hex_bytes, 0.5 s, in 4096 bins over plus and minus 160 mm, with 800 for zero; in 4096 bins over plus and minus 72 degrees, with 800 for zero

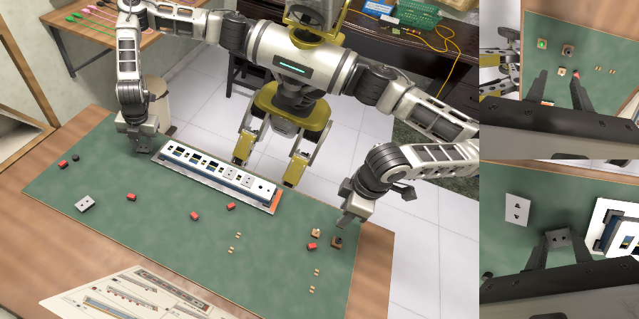R -230 695 583, 0 100 1, 100 0 -7, 39. L 323 595 325, 0 100 0, -41 0 -91, 40. Base. Camera 728, 8 78 62, 99 -11 0

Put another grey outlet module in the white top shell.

79E9595B17F67FE69BBD2800800800800800800A39800800800
